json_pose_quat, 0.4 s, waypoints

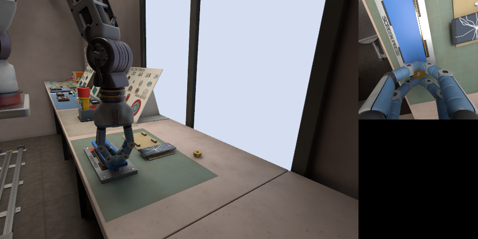R 527 -423 52, 0 0 -100, 97 -25 0, 0, tips 19 -3 144, 18 3 145, -18 3 145, -18 -3 145. Base. Camera 375 -896 290, 58 77 -27, 81 -59 3
{"arm": {"position": [0.527, -0.423, 0.052], "rotation": [0.001, -0.790, -0.613, 0.001], "gripper": 0.000, "thumb": [0.019, -0.003, 0.144], "index": [0.018, 0.003, 0.145], "middle": [-0.018, 0.003, 0.145], "ring": [-0.018, -0.003, 0.145]}, "base": [0.000, 0.000, 0.000]}

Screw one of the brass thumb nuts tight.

{"arm": {"position": [0.525, -0.423, 0.053], "rotation": [0.002, -0.987, -0.159, 0.000], "thumb": [0.018, 0.009, 0.138], "index": [0.018, -0.015, 0.135], "middle": [-0.018, -0.016, 0.134], "ring": [-0.018, 0.016, 0.134]}}
